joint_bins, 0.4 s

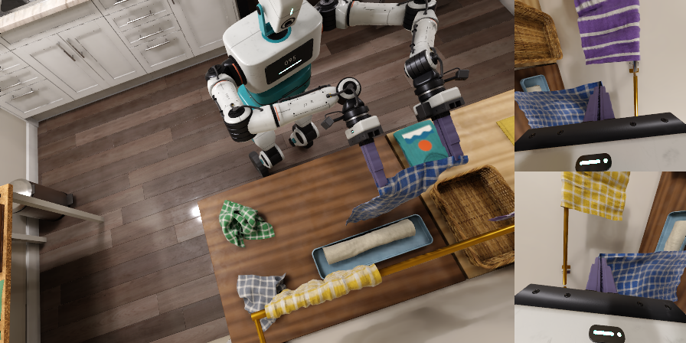R joints 115 13 -93 85 42 -88 -5, 675 -74 1248, 92 -24 -31, -30 8 -95, 2. L joints 104 36 -82 87 52 -52 -40, 727 127 1247, 92 -24 -32, 31 -8 95, 2. Torso joints 346. Base. Camera 739 -384 1976, -36 7 -93, 53 84 -14

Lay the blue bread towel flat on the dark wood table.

127 130 136 142 155 112 132 6 131 139 127 147 153 103 122 6 128 128 128 128
